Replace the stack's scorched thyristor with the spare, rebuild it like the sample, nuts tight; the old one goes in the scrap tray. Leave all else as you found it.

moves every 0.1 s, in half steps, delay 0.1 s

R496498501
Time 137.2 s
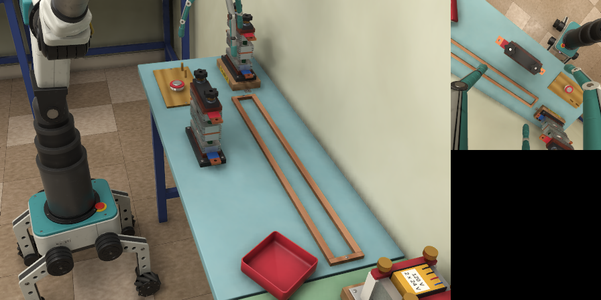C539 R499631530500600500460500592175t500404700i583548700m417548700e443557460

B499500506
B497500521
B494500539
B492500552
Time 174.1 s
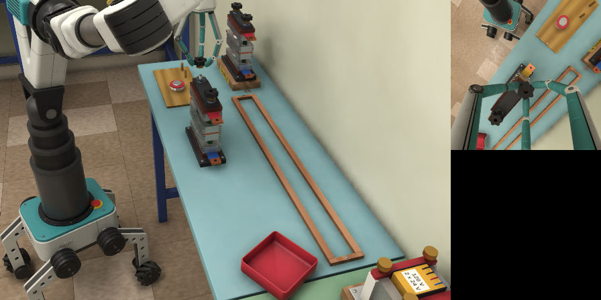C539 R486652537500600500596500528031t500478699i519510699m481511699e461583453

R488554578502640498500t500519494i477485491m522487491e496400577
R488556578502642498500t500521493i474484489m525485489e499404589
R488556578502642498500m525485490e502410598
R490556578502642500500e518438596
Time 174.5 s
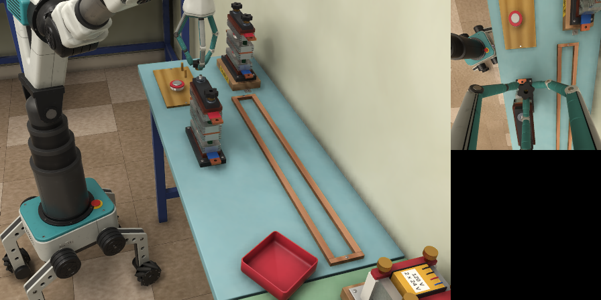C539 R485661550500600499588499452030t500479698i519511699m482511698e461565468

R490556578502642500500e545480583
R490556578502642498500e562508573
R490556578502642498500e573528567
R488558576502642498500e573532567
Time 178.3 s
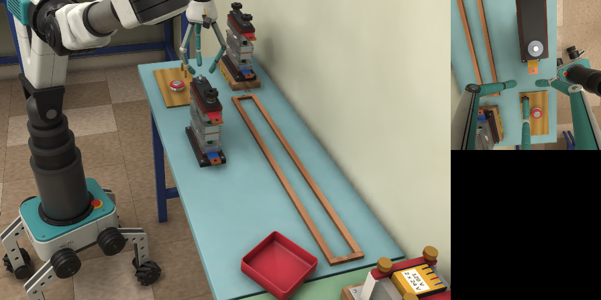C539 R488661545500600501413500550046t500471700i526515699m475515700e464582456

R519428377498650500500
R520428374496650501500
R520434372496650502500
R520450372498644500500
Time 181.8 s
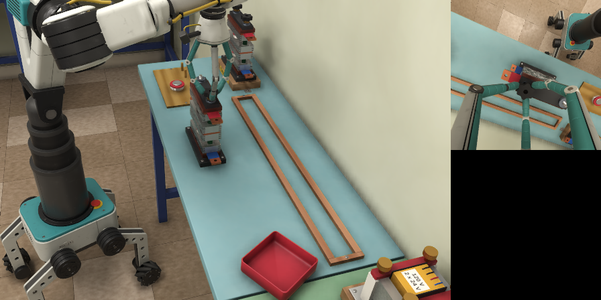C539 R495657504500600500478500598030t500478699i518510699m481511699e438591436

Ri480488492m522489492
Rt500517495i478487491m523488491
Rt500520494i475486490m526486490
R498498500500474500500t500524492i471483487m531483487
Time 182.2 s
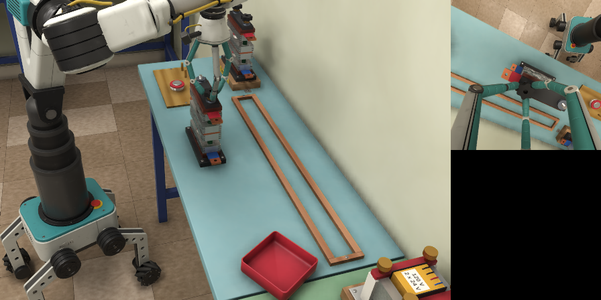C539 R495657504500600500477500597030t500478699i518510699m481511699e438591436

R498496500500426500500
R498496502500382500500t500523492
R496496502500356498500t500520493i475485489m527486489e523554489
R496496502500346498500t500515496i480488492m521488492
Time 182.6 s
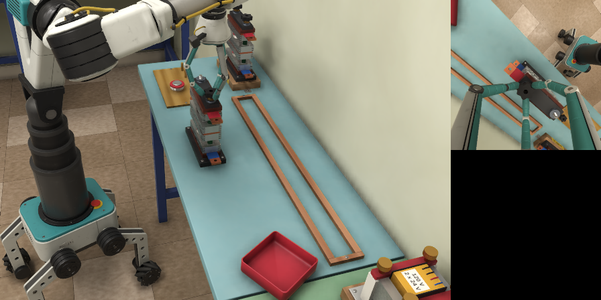C539 R495657504500600500432500573030t500479698i518510699m481511699e440596435

R496496502500344498500t500518494i477486490m524486490
R496496502500342500500t500521494i473484489m527485489
R498496502500342500500t500518494i476486490m524487490e508520497
R496496502500342500500t500521494i473485489m527485489
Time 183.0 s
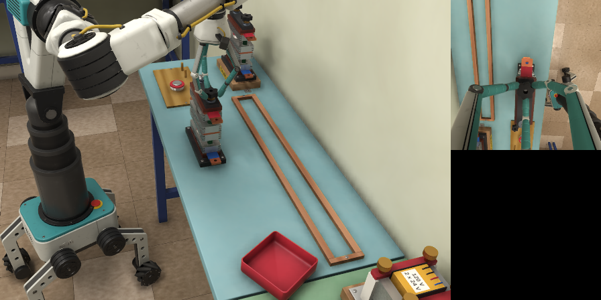C539 R495657504500600500400500494030t500478698i518510699m481511699e443603434

R496496502500342500500t500523492i470483487m530483487e496498499
R496496502500342500500e496498499
R496496502500340500500
R496496502500340500500e494496497
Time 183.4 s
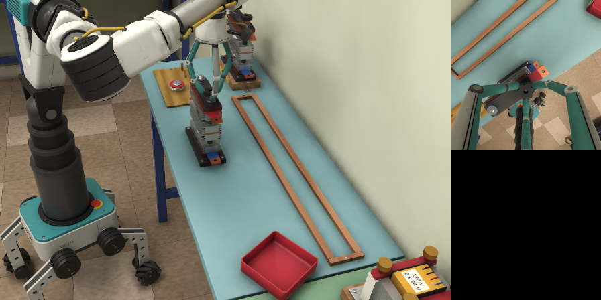C539 R495657504500600500441500419030t500479698i518510699m481511699e444603434

R496496502500340500500
R496496502500342500500t500519494i474484489m526485489e494496497
R496496502500342500500t500515496i480487492m521488492e494498497
R496496501502342500500t500517495i476485490m525486490
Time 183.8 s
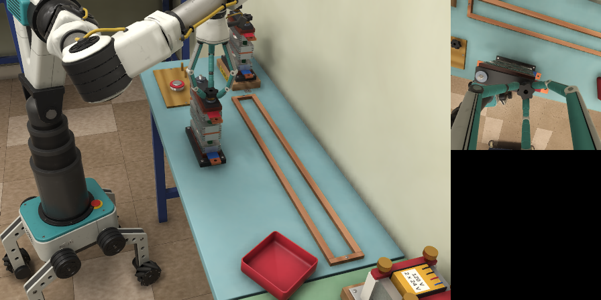C539 R495657504500600500526500403030t500479698i518511699m481511699e444603434

R496496501500342500500t500515496i479487492m522488492e492496497
R496496501500342500500
R496496501500342500500e494494499
R496496502500340500500e496498499
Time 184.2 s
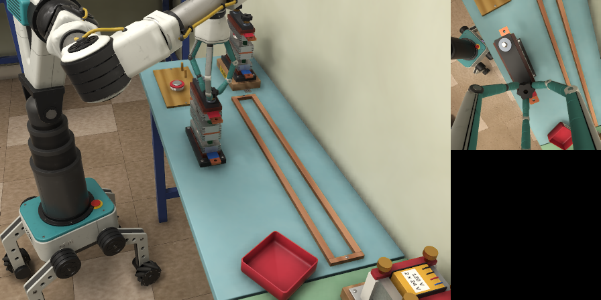C539 R495657504500600500591500459030t500478698i518510699m481511699e444604434

R496496501500340500500
R496496501500368500500
R496496501500416500500
R496496501500460500500
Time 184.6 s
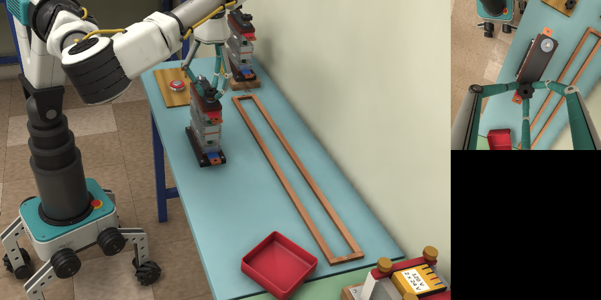C539 R495657504500600500595500533030t500478698i518510699m481511699e444605434

hold
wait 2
R496496501500498500500t500511497i484490494m516490494
R496498501500506500500t500504499i495497498m506497498
R496498501500546500500t500499500i501500500m499500500
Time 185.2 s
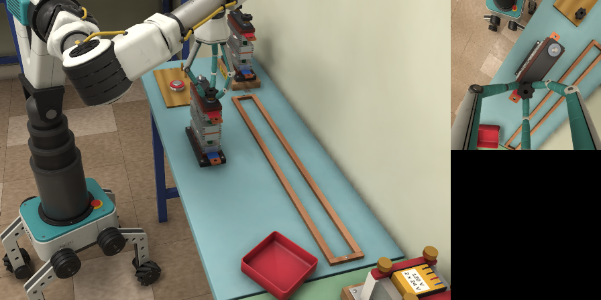C539 R495657504500600500592500539031t500478698i519511699m481511699e444605434

R496496501500594500500t500499500i501500500m499501500
R498496502500632500500t500498500i501501500m498500500
R498496502500650500500t500498500i501502500m498500500
R498498500500654500500t500495500i503504500m496502500
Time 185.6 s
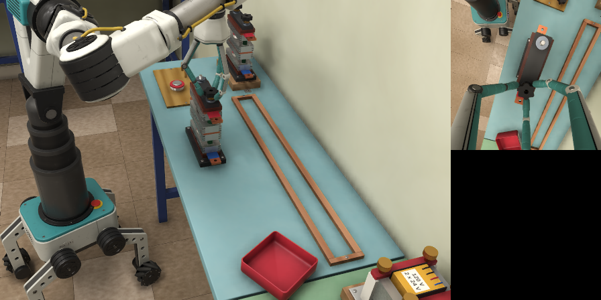C539 R495657504500600500599500489036t500476699i521511699m479513699e442601434

R498498500500656500500i504503500m496502500
R496498501500656500500t500497501
R496496502500656500500
R496496502500656498500
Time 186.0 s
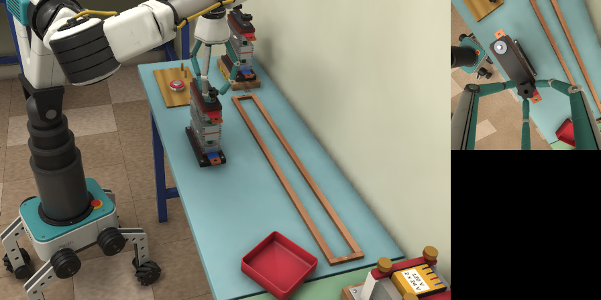C539 R495657504500600500556500417045t500471699i525515699m475515699e439592436

R498496502500656498500t500499500
R498498500500658500500
R498498500500658500500
R498498500500656500500
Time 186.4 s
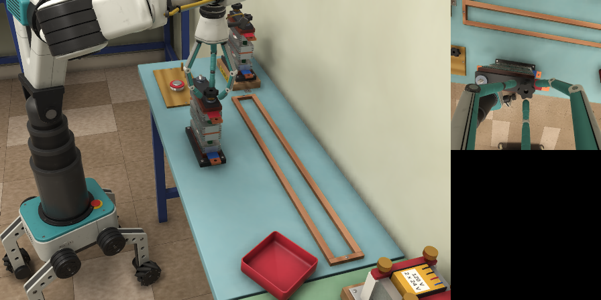C539 R495657504500600500472500404046t500470700i525515699m475515699e434582439

R496496501500656498500
R496496502500656498500e474446530
R496496502500656498500e483462522
R498498500500656500500e493484509
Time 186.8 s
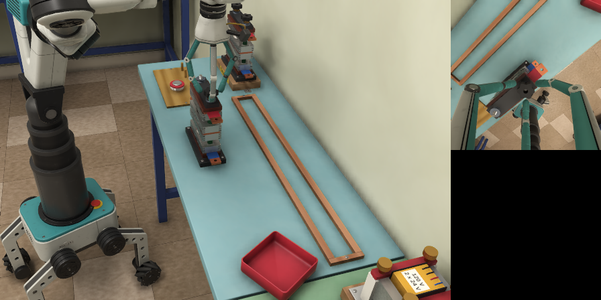C539 R495657504500600500408500460046t500470699i525515699m475515699e429571445

R500498500500656500500e500498500
R498498500500656500500e503508496
R496498501500656500500e503508496
R496496501500656500500e501506496
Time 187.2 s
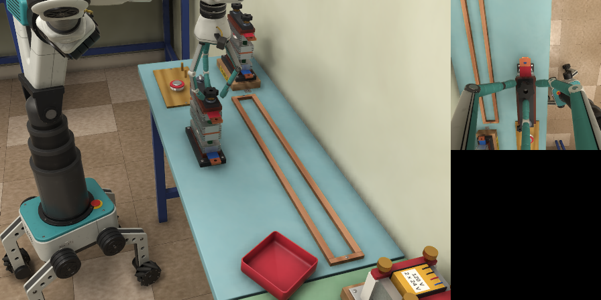C539 R495657504500600500411500545046t500470699i525515699m475515699e429571445

R496496501500658500500e500498500
R496496501500658500500e500498500
R498498502500658500500t500503500i498499500m502499500e504504498
R498498502500656500500t500505500i496498500m504497500e497488508
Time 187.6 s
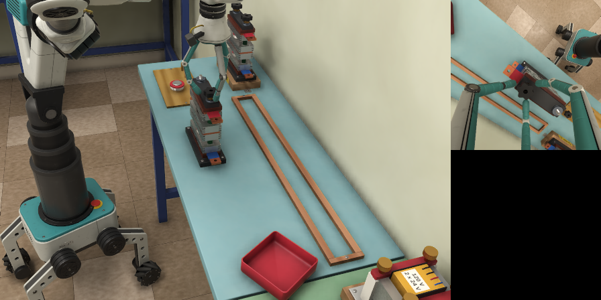C539 R495657504500600500478500598046t500470699i525515699m475515699e429570445

R498498500500648500500t500505500
R496498501500608500500t500505500i496498500m504498500
R496496501500554500500t500505500i496498500m504498500
R496498501500478500500t500501500i496497500m504498500
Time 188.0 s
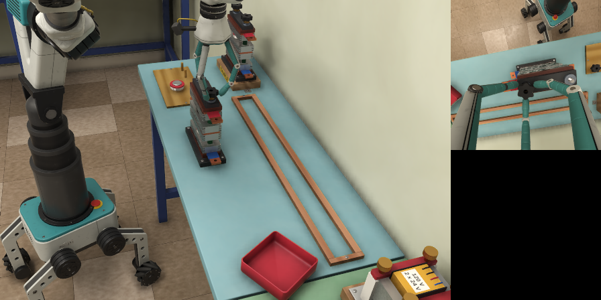C539 R495657504500600500550500587035t500476700i520512699m479512700e427564449

R498498500500414500500t500505499i495497499m507495498e523558461
R498498500500370500500t500513496i485491495m517490494
R498498500500352500500t500517494i483489493m521489492
R498496500500346500500
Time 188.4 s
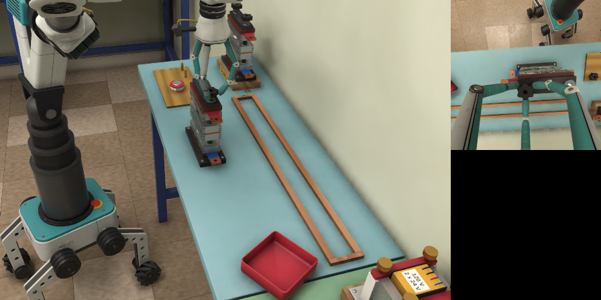C539 R495657504500600500508500600032t500478699i518512699m480512699e430574443

R498496502500344498500t500514496m520488493
R496496502500344498500t500515495i482488492m521487492
R496496502500344498500
R496496502500344500500t500518495i479487492m523486491e535574477
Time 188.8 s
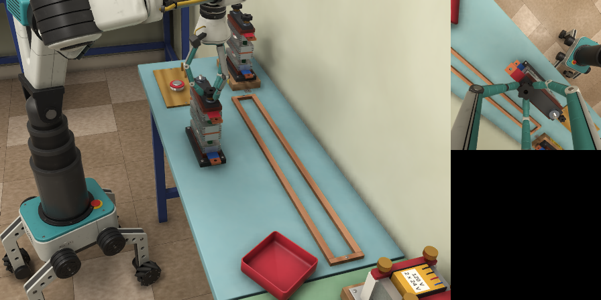C539 R495657504500600500429500571031t500478699i518511699m480511699e435586437

R498496502500344500500t500516495i482489493m521488492
R498496502500344500500t500518494i479488492m523487491
R496496502500344498500t500520494i476486491m526485490
R496496502500344498500t500517495i479487492m523486491
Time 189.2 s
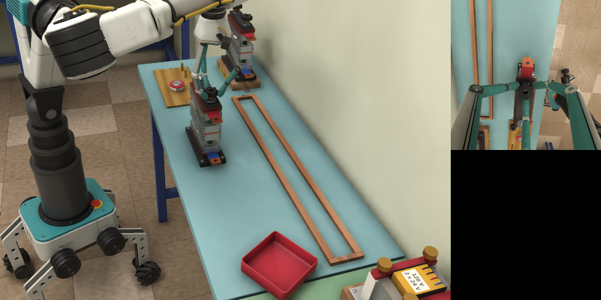C539 R495657504500600501400500491031t500478698i518511698m481512699e440596435

R496496502500344498500t500520494i476486491m526485490
R496496502498344500500i475485490m527484489
R496496502498344500500t500518494i477487491m524485490e510520499
R496496502500344500500t500521494i475485490m527484489
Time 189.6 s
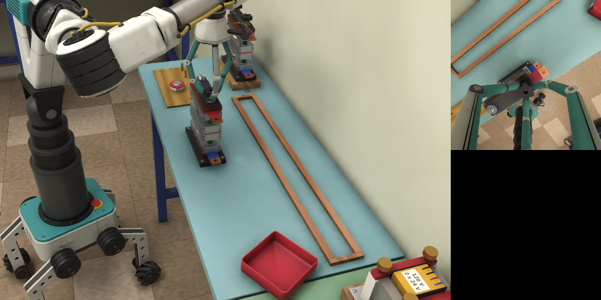C539 R495657504500600500443500418030t500479698i518511699m481512699e444603434

R496494502500344500500t500514496i483490494m519488493e494496499
R496496502500344500500
R494496501500344500500e496500499
R496496501500344500500e494498497
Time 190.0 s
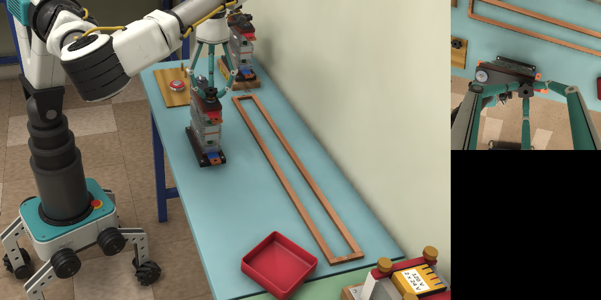C539 R495657504500600500526500403031t500478698i518511699m481512699e444603434

R496496501500344500500
R496496501500344500500e492492499
R496496501500344500500t500515496i481489493m520488492
R496496501500344500500t500514497i482489494m519488493
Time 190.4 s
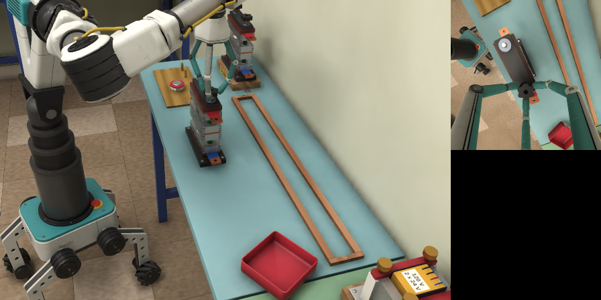C539 R495657504500600500591500458031t500478699i518511699m481511699e444603434

R496496501500352500500t500514496
R496496501500392500500
hold
R498496500500476500500
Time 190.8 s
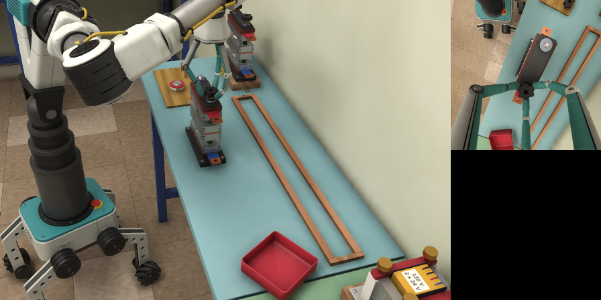C539 R495657504500600500595499530031t500478699i518511699m481512699e445606434

hold
hold
hold
hold
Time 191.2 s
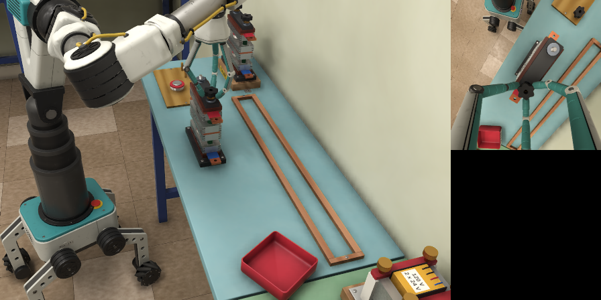C539 R495656504500600500593500536031t500478699i519511699m481512699e445606434

Rt500507498i491495497m510494497
R496496501500506500500t500501500i499500500m500500501
R496496501500546500500t500499500i501500500m499500500
R496496502500594500500t500499500i501501500m499500500
R498496502500630500500t500498500i501501500m498501499
R498496502500648500500t500497500i502502500m498501500
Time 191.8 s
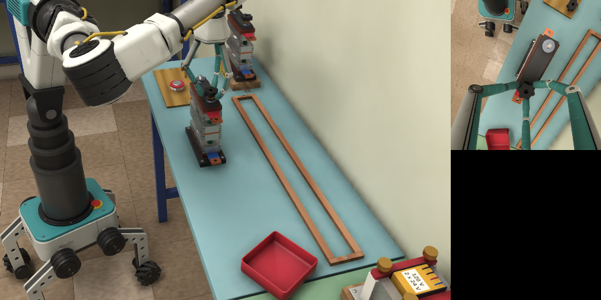C539 R495656504500600500600500507035t500476699i521512699m479512700e444604434

R498498500500654500500t500495500i504502500m496502500
R496498501500656500500
R496498501500656500500
R496496502500654500500
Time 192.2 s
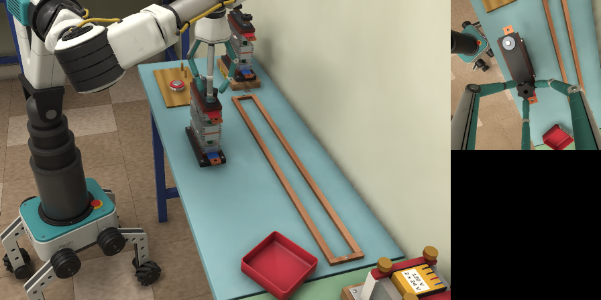C539 R495656504500600500571500429044t500471699i525514699m475515700e440596435

R498496502500654500500i501500500
R496496502500656498500
R496498501500656498500
R496496501500656498500
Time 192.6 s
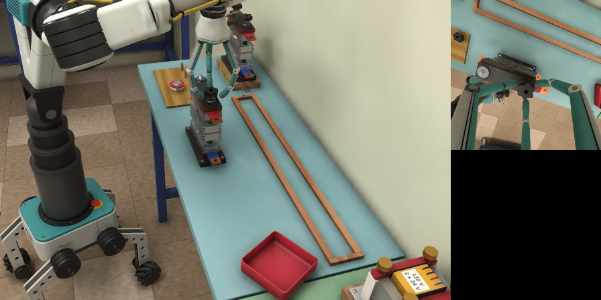C539 R495656504500600500492500400045t500471699i525514699m475515700e436586438

R498496500500656500500
R498496502500656500500
R498498502500656500500
R496498501500654498500e477450527
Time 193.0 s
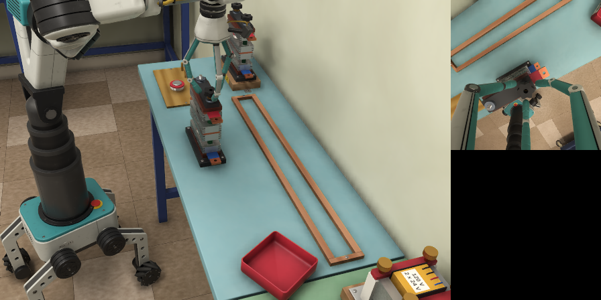C539 R495656504500600500418500443045t500471699i526514699m475515700e431574443

R496498501500654498500e489478511
R498498500500656498500e496496501
R498498500500656500500e502504498
R498498500500656500500e503506496
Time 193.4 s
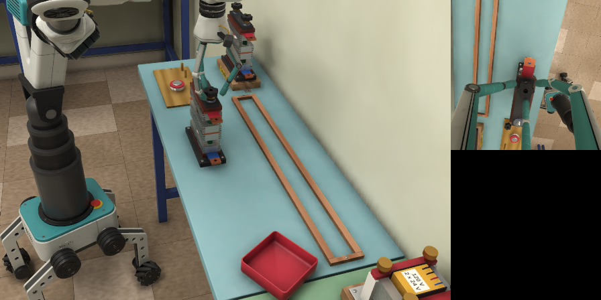C539 R495656504500600500403500525045t500471699i526514699m475515700e429570445

R496496501500656500500e502504498
R496496501500656500500e502504498
R496496501500656500500e503506496
R498498502500656500500t500502500i498499500m502498500e502500500
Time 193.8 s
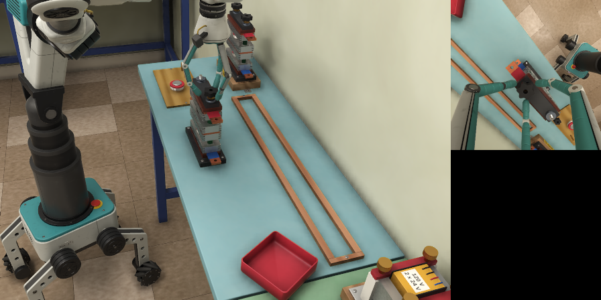C539 R495656504500600500457500590045t500471699i526514699m475515700e429570445

R498498500500656500500t500504500i496498500m504497500e500496502
R498498500500648500500m504497500
R496496501500608500500t500504500i496498500m504498500
R496496501500554498500t500504500i496498500m504498500
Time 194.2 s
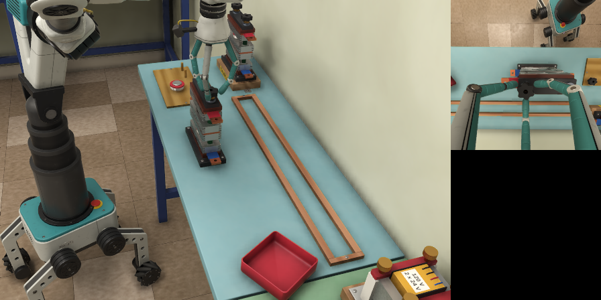C539 R495656504500600500540500592037t500475699i522513699m479512700e428567448

R496496502500476500500t500504500i496498500m501500500e510524483
R498498500500412500500t500503499i496498499m506496498
R498498500500370500500t500511497i486492495m516490494
R498498500500352500500t500515495i482489493m522488492
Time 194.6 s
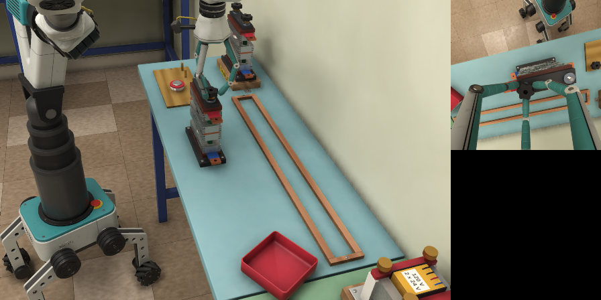C539 R495656504500600500528500596032t500477699i519512699m479511700e430572444

R498496502500348500500m521490493
R498496502500346500500t500513496
R498496502500344500500
R496496502500344500500t500515495i480487492m523489492
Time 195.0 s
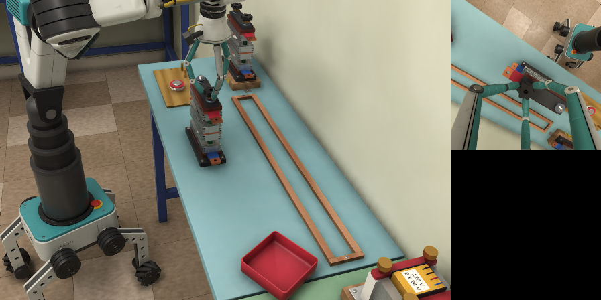C539 R495656504500600500446500584030t500478699i518511699m481510699e435584438

R496496502500344500500t500514496i482488493m521490493
R496496502500344500500
R496496502500344500500i481488493
R496496502500344498500
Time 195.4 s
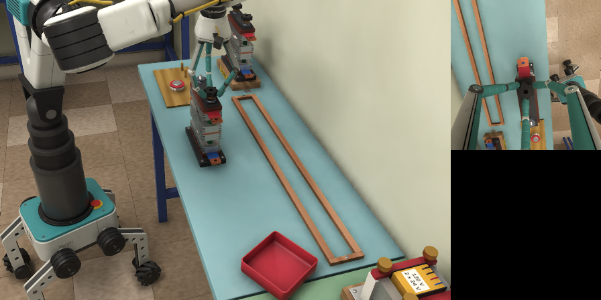C539 R495656504500600500401500513030t500478698i519510699m481511699e440594435

R496496502500344498500t500517495i478487491m523488491
R496496502500344500500t500513496i482489493m519491493
R496496502500346500500
R496496502500346500500t500514496i481488493m520490493e510526497
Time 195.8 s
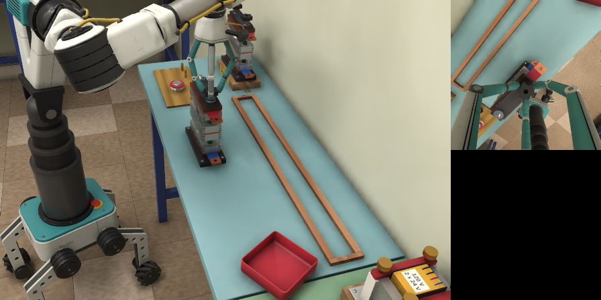C539 R495656504500600500426500432030t500478698i519511699m481511699e443602434

R496496501500344500500t500516495i478487491m523488491e498504498
R496496501500344500500t500513496i482489493m519490493
R496496501500344500500e492492499
R496496501500344500500e494498499
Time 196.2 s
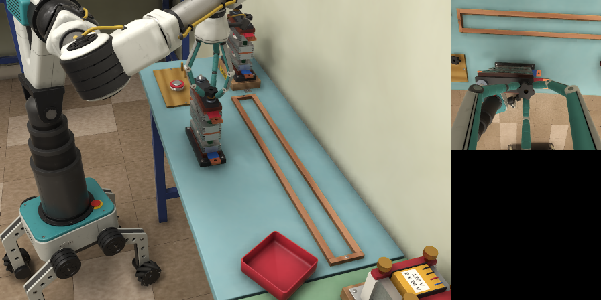C539 R495656504500600500504500400030t500479698i519511699m482511699e444603434

R496496501500344500500
R496496502500344500500e496498499
R496496502500344500500
R496496501500344500500e492490499
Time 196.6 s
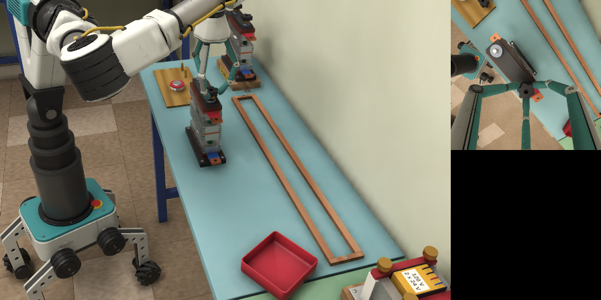C539 R495656504500600500579500439030t500479698i519511699m481511699e444603434

R496496502500344500500
R498496500500352500500
R498496502500392500500
hold
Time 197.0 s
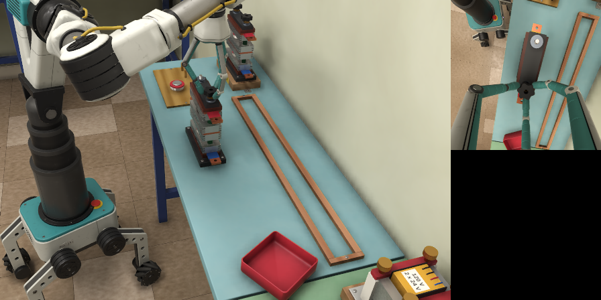C539 R495656504500600500598499519030t500479698i519511699m481511699e444604434

hold
hold
R496496501500498500500
hold
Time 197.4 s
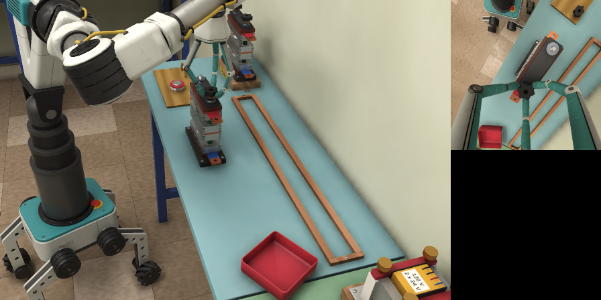C539 R495656504500600500594500535030t500478698i519511699m481511699e445605434

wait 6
Rt500506498i491494497m510495497
R496496502500506500500t500499500i500500501m500500501
R496496502500546500500i501500500m499500500
R496496502500594500500t500499500i501501500m499501500
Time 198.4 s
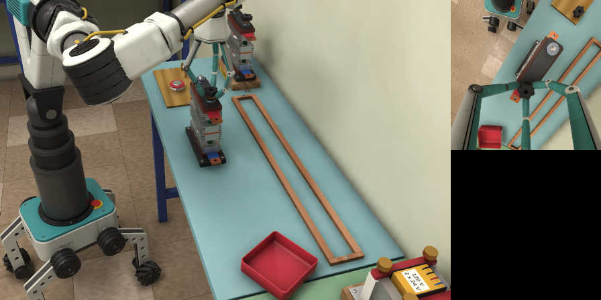C539 R495656504500600500594500533033t500477698i520511699m480512700e444605434

R496496501500632500500t500498500i501501499m499500499e476458503
R496496501500648500500t500498500i502502500m498500500
R496496501500654500500t500497500i503502500m497501500
R496496502500656500500
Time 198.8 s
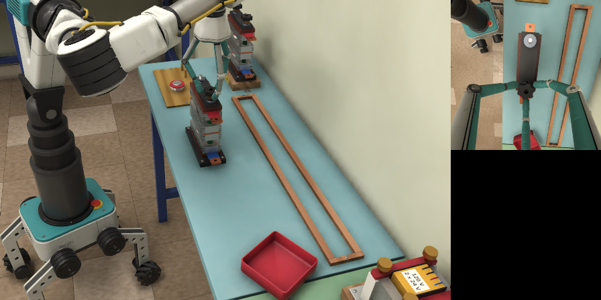C539 R495656504500600500594500465038t500475698i522513699m478513699e441598435

R498496502500656500500
R498498500500656500500t500499501i501501500m499501500
R498498500500656498500t500498501i501501500m499501500
R496498501500656498500
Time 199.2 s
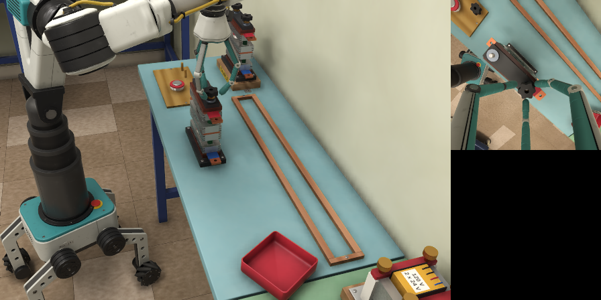C539 R495656504499600500533500406043t500473699i524514699m476514700e437588437

R496496501500656498500
R496496501500656500500t500499500i501500500e464422533
R498496500500656500500
R498496500500656500500e476444529
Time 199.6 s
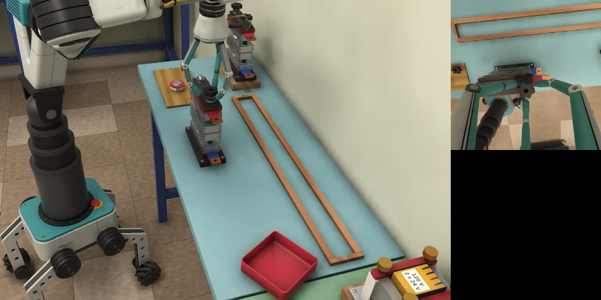C539 R495656504500600500449500414045t500471699i525515699m475515700e431575442

R498498502500656498500e486468518
R498498500500656498500e495490505
R498498500500656498500e500500500
R496498501500656500500e502504498
